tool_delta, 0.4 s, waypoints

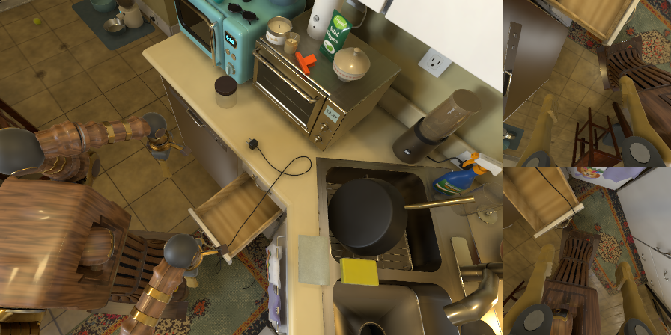R -119 794 81, 0 100 0, -7 0 -100, 100. L -245 830 423, 0 100 0, -7 0 -100, 100. Camera 1803, 4 90 43, 100 -5 0

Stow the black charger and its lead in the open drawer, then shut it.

R498500516500500500497 L514493498500500500494
